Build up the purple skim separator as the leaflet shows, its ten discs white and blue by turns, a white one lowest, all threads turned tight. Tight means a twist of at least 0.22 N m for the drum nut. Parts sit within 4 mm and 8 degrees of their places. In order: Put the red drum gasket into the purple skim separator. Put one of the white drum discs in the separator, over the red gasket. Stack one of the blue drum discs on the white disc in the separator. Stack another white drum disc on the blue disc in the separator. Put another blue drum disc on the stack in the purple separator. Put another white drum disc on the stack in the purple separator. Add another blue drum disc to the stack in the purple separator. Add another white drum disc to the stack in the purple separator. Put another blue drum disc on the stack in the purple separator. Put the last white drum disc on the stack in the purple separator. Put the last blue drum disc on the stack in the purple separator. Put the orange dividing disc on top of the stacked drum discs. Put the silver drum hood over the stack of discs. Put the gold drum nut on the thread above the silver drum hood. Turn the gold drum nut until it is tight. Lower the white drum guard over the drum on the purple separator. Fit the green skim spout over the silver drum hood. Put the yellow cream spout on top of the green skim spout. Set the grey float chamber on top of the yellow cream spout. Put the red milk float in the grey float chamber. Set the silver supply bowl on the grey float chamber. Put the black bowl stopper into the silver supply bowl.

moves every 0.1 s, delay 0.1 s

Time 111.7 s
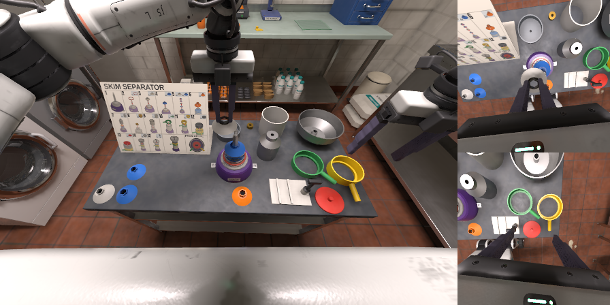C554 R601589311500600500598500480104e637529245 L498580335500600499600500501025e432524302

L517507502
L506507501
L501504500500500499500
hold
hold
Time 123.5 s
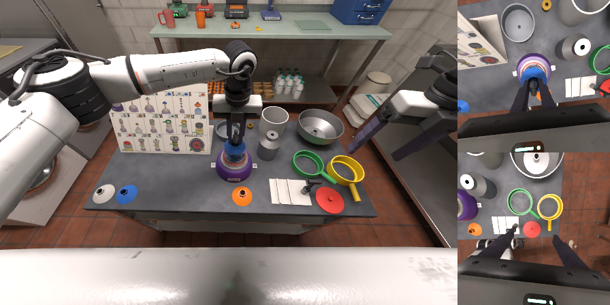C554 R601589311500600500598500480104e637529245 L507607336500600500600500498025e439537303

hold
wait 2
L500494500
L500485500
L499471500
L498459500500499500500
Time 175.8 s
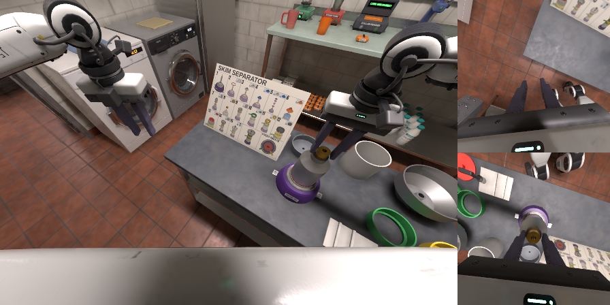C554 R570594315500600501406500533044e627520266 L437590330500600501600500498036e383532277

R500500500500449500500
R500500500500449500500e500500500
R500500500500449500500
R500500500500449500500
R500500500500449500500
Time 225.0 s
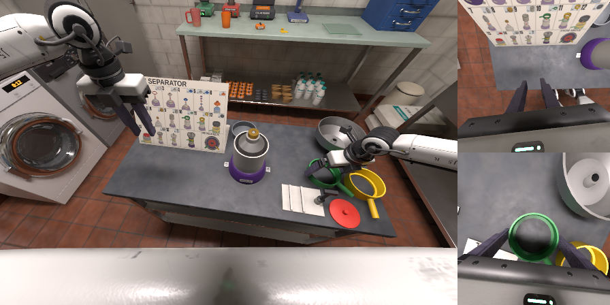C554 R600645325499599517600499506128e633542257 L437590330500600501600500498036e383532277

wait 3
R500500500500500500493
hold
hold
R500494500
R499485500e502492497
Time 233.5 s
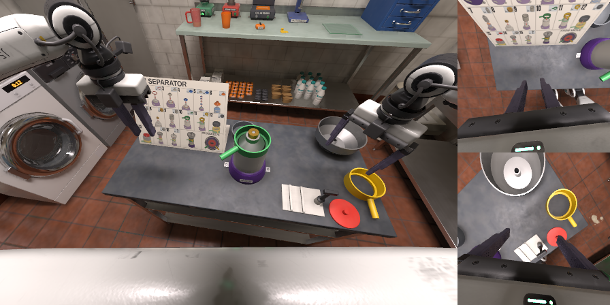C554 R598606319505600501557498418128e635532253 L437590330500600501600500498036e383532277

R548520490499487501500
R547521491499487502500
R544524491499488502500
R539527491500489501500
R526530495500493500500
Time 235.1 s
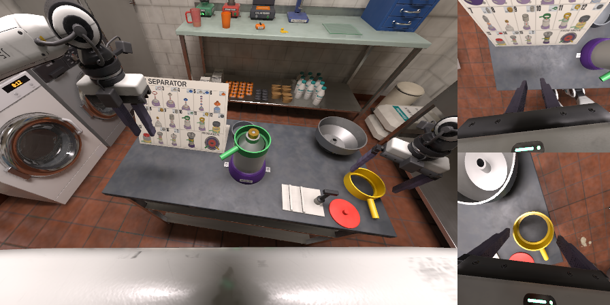C554 R635633312500600500580500440128e638538242 L437590330500600501600500498036e383532277

R500521500e498501510
R500520500
R500516500
R500510499
R500505500500500500489
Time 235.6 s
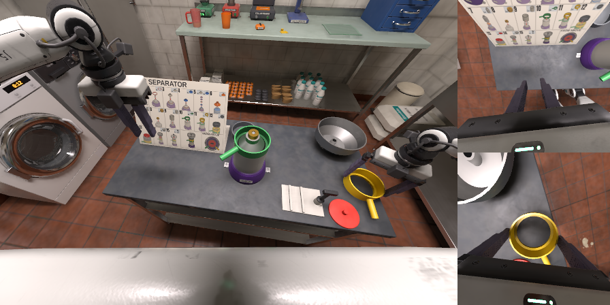C554 R635643312500600500580500440128e637540246 L437591330500600501600500498036e383532277

hold
R500501500
R500501500
hold
hold
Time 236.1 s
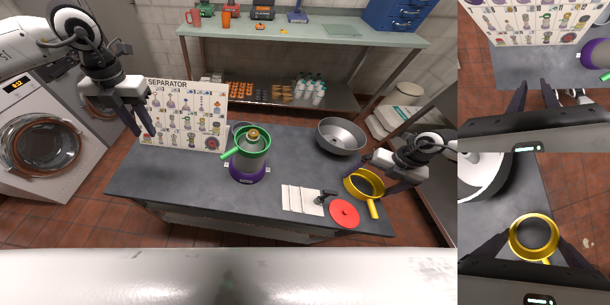C554 R635645312500600500580500440122e637540247 L437591330500600501600500498036e383532277

R500501500500500500493
R500501500500500500504
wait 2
R500494500
R499485500
R495470501500499500500
R489459503500497500500
R479457505500495500500
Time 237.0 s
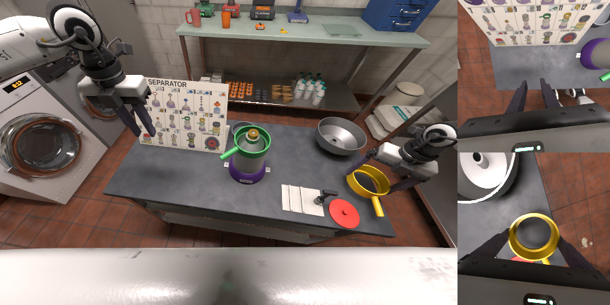C554 R633635312500600500581500441122e637539244 L437591330500600501600500498036e383532277

R468461506500493500500
R460467508499492500500
R455472509499491500500
R454474509500490500500
R454475509500490501500
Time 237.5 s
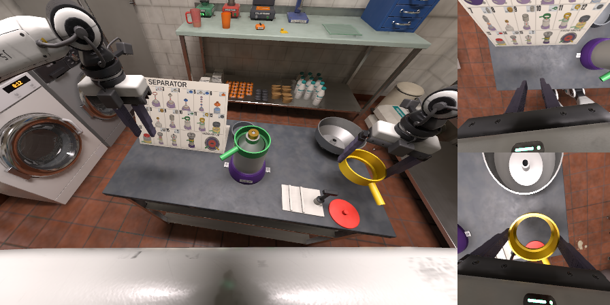C554 R615617316501600500588499452122e637536246 L437591330500600501600500498036e383532277

R454475509500490501500e491487525 Le501500500
R453475509499490500500
R454474510500490500500
R454475509500490501500
R454475509500491501500
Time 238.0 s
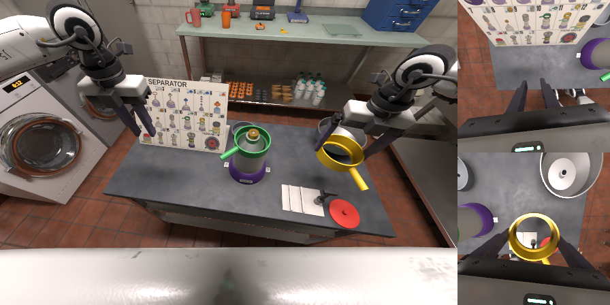C554 R590603321501600500596499470122e632530260 L437590330500600501600500498036e383532277

R453475509500491500500e479485531
R454474509500490500500e476482530
R454475509500490501500e474484529
R453477510500490501500e472487529
R452480510500490500500e468487529
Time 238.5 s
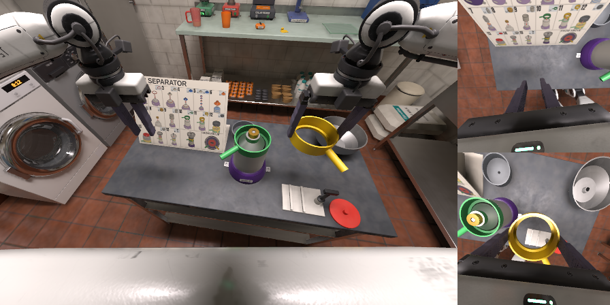C554 R561587326500600500600500491122e620521276 L437589330500600501600500498036e383532277

R450485510500490500500e465489528
R449489510500490501500e463491526
R449495510500490501500e461494524
R450500510500490500500e459497522
R458504509501491500500
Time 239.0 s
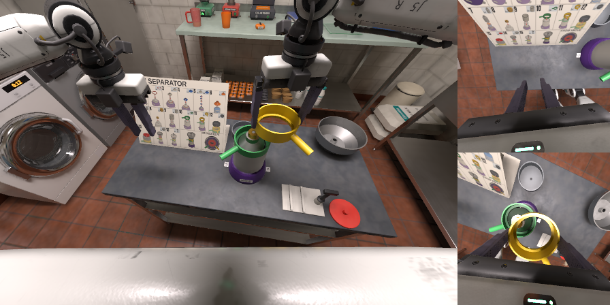C554 R536581331500600500600500508122e599516292 L437590330500600501600500498036e383532277

R469506507501494501500
R484507503500497501500
R495507501
hold
hold
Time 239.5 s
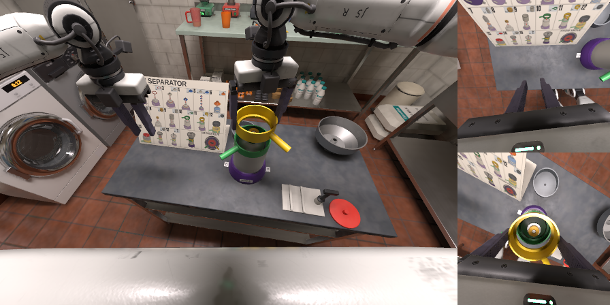C554 R521584334500600500598500518122e586517298 L437590330500600501600500498036e383532277

R500500500
hold
R500501500
R501505500
R501511500
R500519500
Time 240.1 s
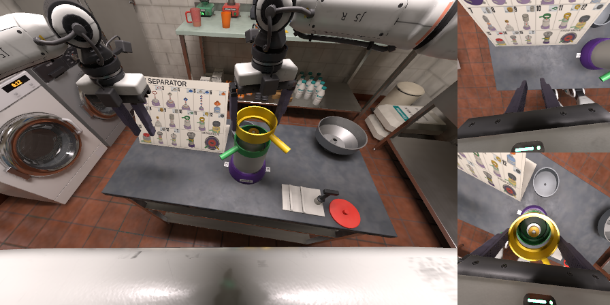C554 R521586334500600500598500518122e587518298 L437590330500600501600500498036e383532277

R500523500
R500519500
R500512500
R500507500
R500505500
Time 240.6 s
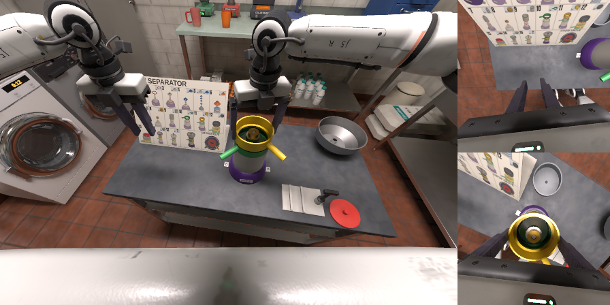C554 R521595334500600500598500518122e587522299 L437590330500600501600500498036e383532277

hold
R500501500
hold
hold
R500501500500500500510
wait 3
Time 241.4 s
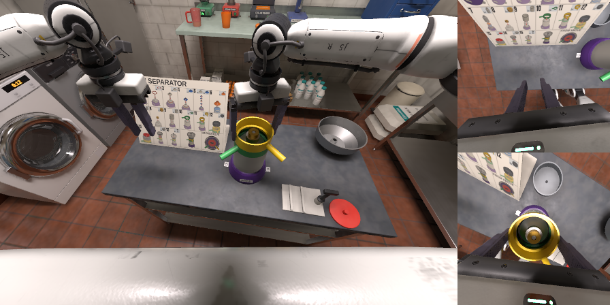C554 R521596334500600500598500518122e587523299 L437590330500600501600500498036e383532277

R500501500
hold
hold
R500499500
R500495500
R500489500
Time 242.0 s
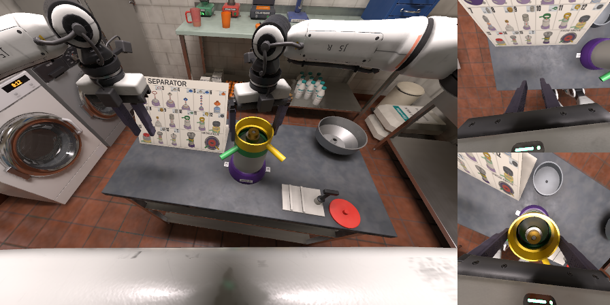C554 R521596334500600500598500518128e587523299 L437590330500600501600500498036e383532277

R500483501500501500500
R500477501500502500500
R499478503499505502500
R499485506498510503500
R499491509497514504500
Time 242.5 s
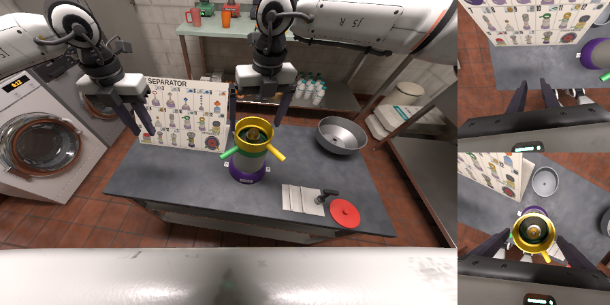C554 R521586335498600499599502512128e587519298 L437590330500600501600500498036e383532278

R499493510496515505500e501498499
R499494510496516505500
R499494511496517505500
R498494512496517505500
R499494512496517505500
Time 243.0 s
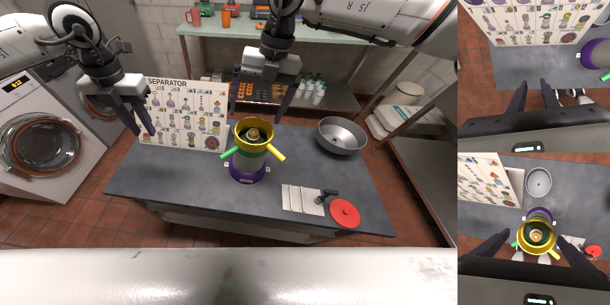C554 R521582341488599493597511481128e587519298 L437590330500600501600500498036e383532277

R499495511497517505500
R499495512497517505500
R498495512496517506500
R498496513496517506500
R499497514497517505500
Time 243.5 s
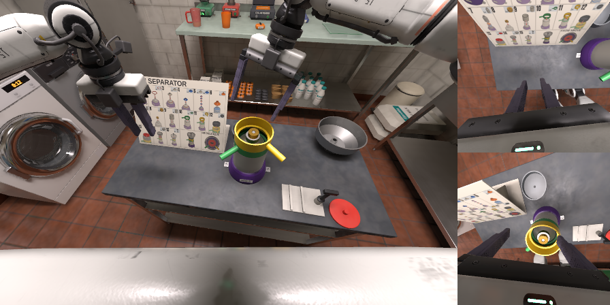C554 R520579348475596492584518449128e587521298 L437590330500600501600500498036e383532277

R499498513497516505500
R499499513496516505500
R499499514496517505500
R498499514496517505500
R499500514497517505500
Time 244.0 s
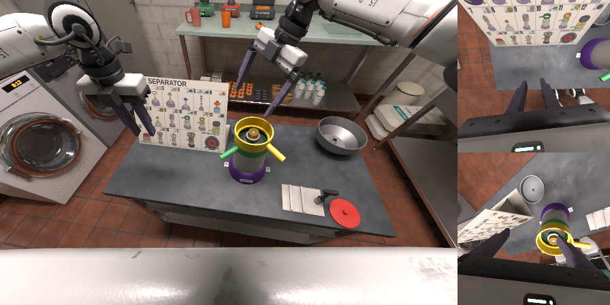C554 R519578355465593495564520426128e588523299 L437590330500600501600500498036e383532277

R499501515497517506500
R500501515496517506500
R500501515496517505500
R499502515497517505500e503500499
R499503514497517505500
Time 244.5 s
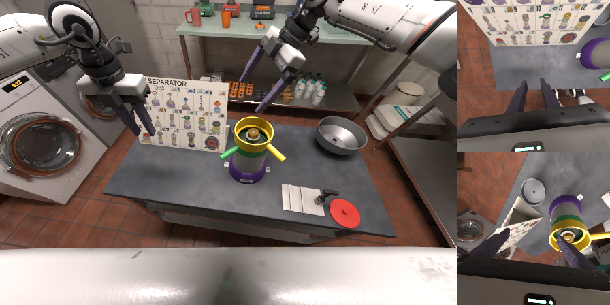C554 R519579363454589501534518408128e589525299 L437590330500600501600500498036e383532277

R500503515496517505500
R500505515496516505500
R499506515497516505500
R500508515497517505500
R500510515496517506500
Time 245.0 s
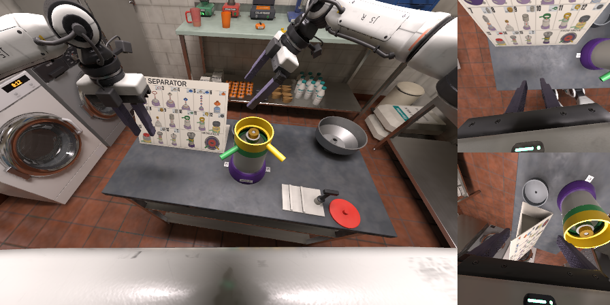C554 R518581372447584512497512401128e590527298 L437590330500600501600500498036e383532277

R500512515496517506500
R501515515496517505500
R501522515497516505500
R500532515497516505500
R500542511497512504500
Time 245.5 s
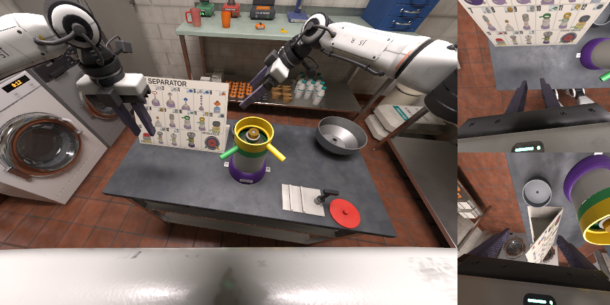C554 R519589380445580522468504405128e591532299 L437590330500600501600500498036e383532277

R500549506499507502500
R501553503
R500553500
R499549500
R500542500
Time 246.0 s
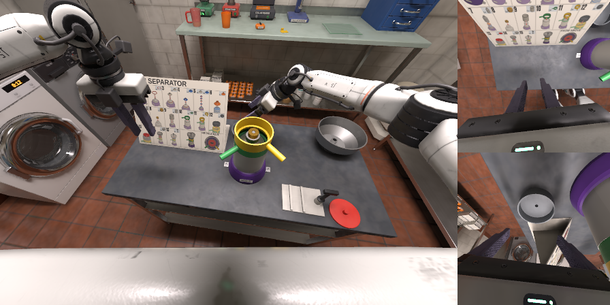C554 R519616383445579527456500410128e588547299 L437590330500600501600500498036e383532277

R500531500
R500517500
R500507500
hold
hold
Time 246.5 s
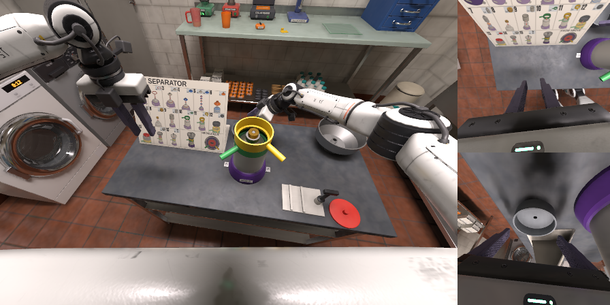C554 R519631383445579527456500410128e584555298 L437590330500600501600500498036e383532277

hold
R500504501
R500510501
R499517500
R500521500
R500520501
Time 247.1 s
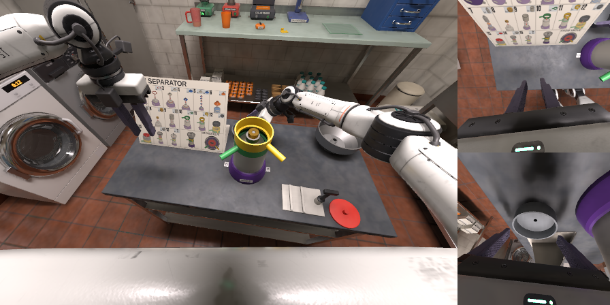C554 R518635383445579527456500410128e581558298 L437590330500600501600500498036e383532277

R500516500
R500510500
R500505500500500500489
R500502501
R500501500
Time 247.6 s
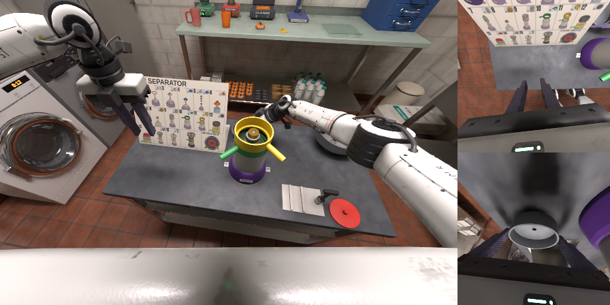C554 R519643383445579527456500410128e576563298 L437590330500600501600500498036e383532277

R500501500
hold
hold
hold
R500500500500501500491
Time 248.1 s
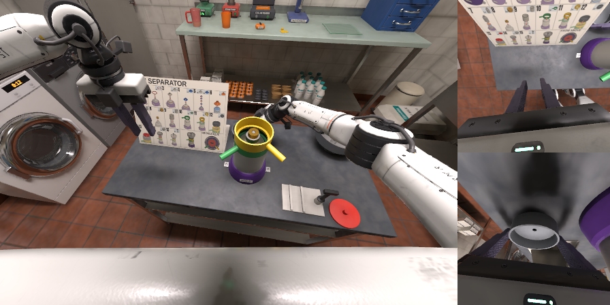C554 R519643383445579527456500410123e576563298 L437590330500600501600500498036e383532277

hold
hold
R500494500
R500486500
R501471500
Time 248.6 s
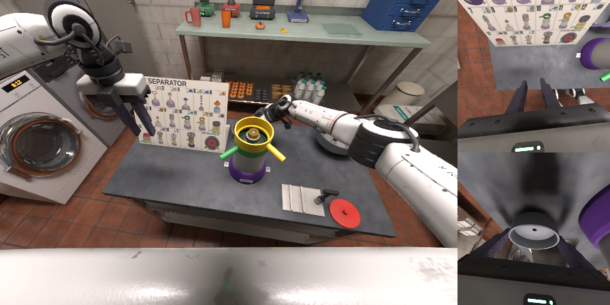C554 R518642383445579527455500410123e577562298 L437590330500600501600500498036e383532277

R500458500e519472504
R500451500
R500449499
R500449500
R500449500500499500500
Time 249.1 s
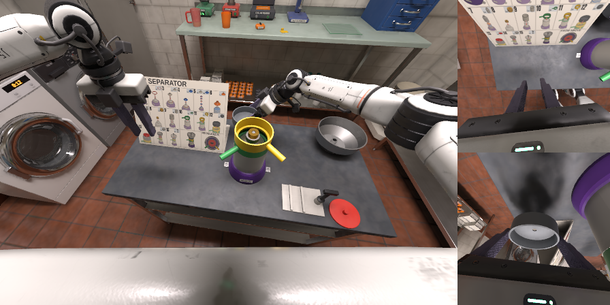C554 R519617383445579528455500411123e587548299 L437590330500600501600500498036e383532277

R499449498500497500500
R500449494500495500500
R499452488499491500500
R499456483499486500500
R499464479500483501500
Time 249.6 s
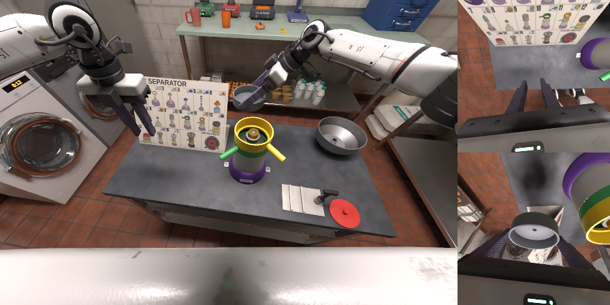C554 R518589379443579521465500406123e591534298 L437590330500600501600500498036e383532277

R500471478500483501500
R500478477500483500500
R499483475500483500500
R499490472500482500500
R500495470500482500500e504496497
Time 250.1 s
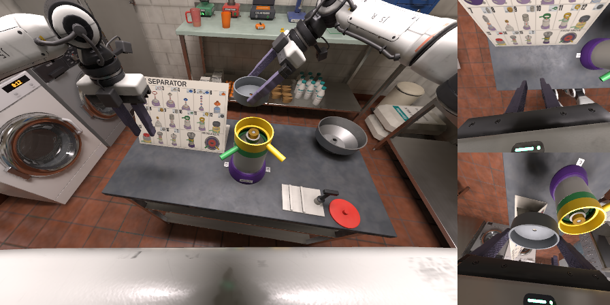C554 R518577368439579504494500400123e592530298 L437590330500600501600500498036e383532277

R501500469499483500500
R502503468499483500500
R501505467500483500500
R501505466500483500500
R502504467499483500500
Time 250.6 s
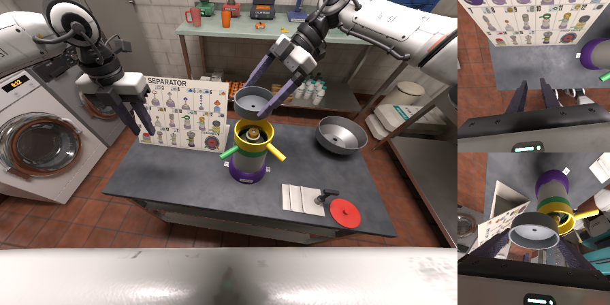C554 R519576350441579483528501404123e595529296 L437589330500600501600500498036e383531277

R502504468499483500500
R501505473500486500500
R501506479500489500500
R501506488499494500500
R501506496499498500500
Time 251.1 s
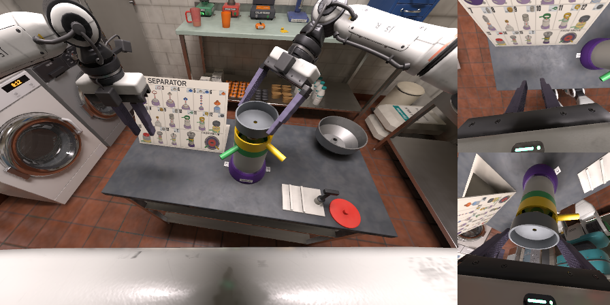C554 R520579334448579467555500416123e598531295 L437589330500600501600500498036e383532277

hold
R500501500
hold
hold
R500504500
R500507501
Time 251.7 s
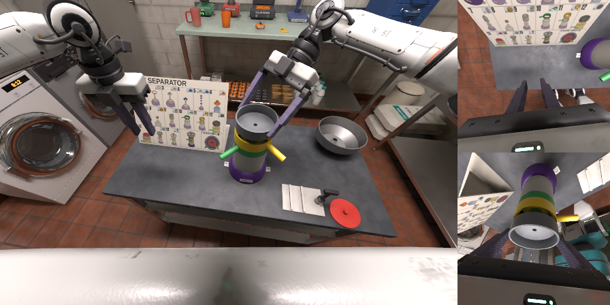C554 R520581333449579466555500417123e598532295 L437589330500600501600500498036e383532277

R500509501
R500509500
R500507500
R500504500
hold
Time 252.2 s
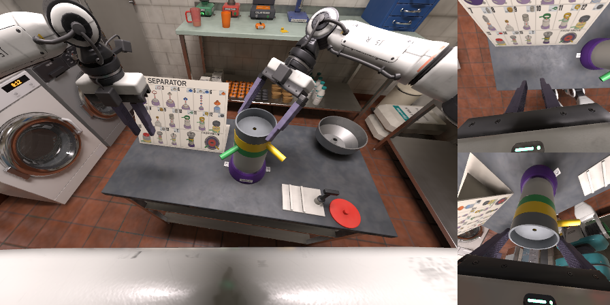C554 R520585333449579466555500417123e598534295 L437589330500600501600500498036e383532277

hold
hold
R500501500500500500510
hold
hold
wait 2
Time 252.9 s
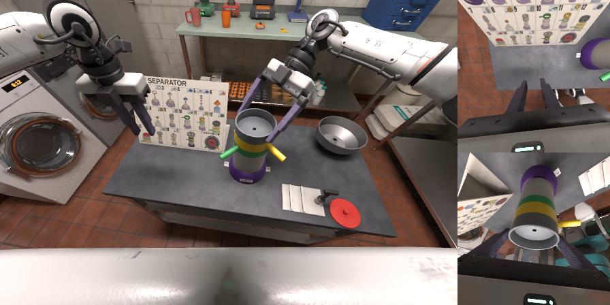C554 R520585333449579466555500417128e598535295 L437589330500600501600500498036e383532277

hold
R500496500
R500490500
R501480499501499499500
R504470498e501483499
R513470492502498499500e509480494
R527479485504495497500e520487487
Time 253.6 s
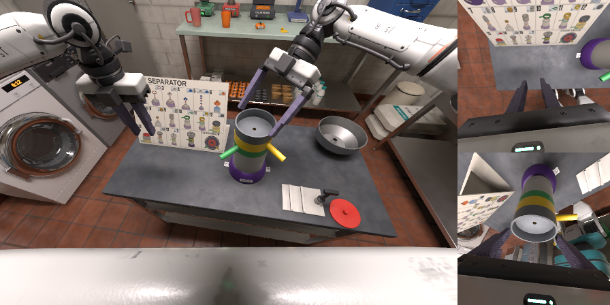C554 R520578333450579466556500417128e598531295 L437590330500600501600500498036e383532277

R538491478505492496460e527494482
R544498475507491495460e532494476
R547505474507491494460e533496472
R547510474507490494500
R545517474507490494460
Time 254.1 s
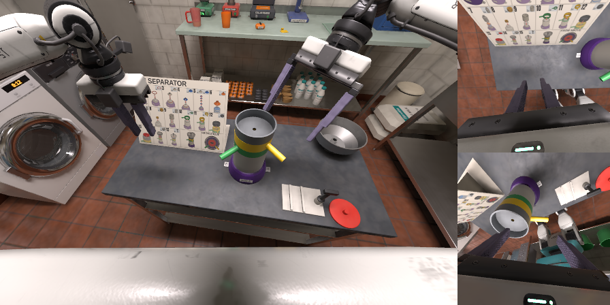C554 R541572321461587470567505426122e614526283 L437590330500600501600500498036e383532277

R543522476507490494460
R542526477507490494460
R540530478506491494460
R539532479506491494469
R538532480507491494500
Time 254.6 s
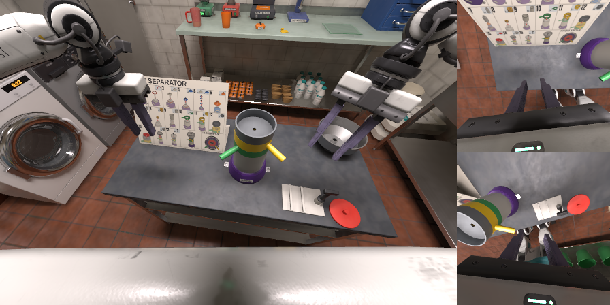C554 R565586308475594477580506440047e629530265 L437590330500600501600500498036e383532277

R538532480507491494500
R538532479507491494500
R538531479507491494500
R538531480507491495500
R537533481507491495500
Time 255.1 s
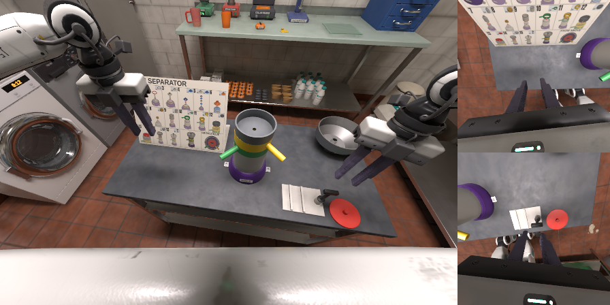C554 R587604296489599488590504456034e638535243 L437590330500600501600500498036e383532277

R536534481507492494500
R532537483506493495500
R525542487504494496500
R516543491503496497500
R508538496
